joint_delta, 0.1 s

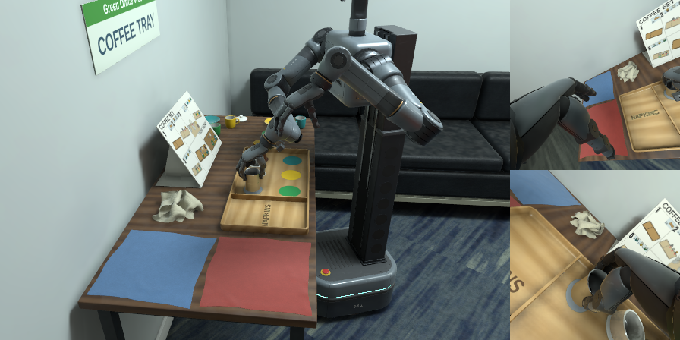R joints 58 3 -84 79 20 -87 103, 505 172 71, 0 0 -100, 99 -16 0, 46, tips 17 16 123, 26 77 125, 6 79 125, -14 43 56. L joints -16 65 45 133 76 -92 21, 417 441 381, 0 0 -100, -100 0 0, 96, tips 17 13 122, 29 -106 123, 6 -107 125, -18 -107 121. Torso joints 718. Base. Camera 759 1527 868, -17 -86 -49, -98 20 -2

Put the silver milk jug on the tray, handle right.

R498500498497498503501485t500515498i499493499m500492498r500500500 B500500500
